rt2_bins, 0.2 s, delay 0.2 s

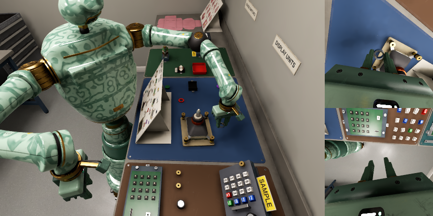R 518 -299 311, 0 0 -100, 88 -47 0, 30. L 570 320 126, 1 0 -100, -47 -88 -1, 29. Base. Camera 837 -256 848, -55 44 -71, 66 75 -5

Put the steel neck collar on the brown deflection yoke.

0 128 128 128 128 128 128 186 100 117 149 128 128 139 199 128 128 128
